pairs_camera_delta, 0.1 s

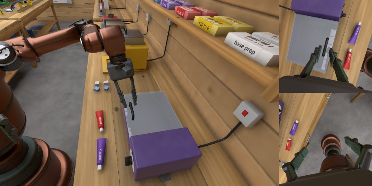R -359 162 301, -7 75 66, -53 53 -66, 138. L -45 37 601, 18 86 48, -97 24 -6, 32. Camera 1471, 7 -75 -66

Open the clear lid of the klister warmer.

R: position x=+0 y=+0 z=+0 | L: position x=+6 y=+22 z=+12 rotation rx=-0.1 ry=+0.2 rz=-0.3
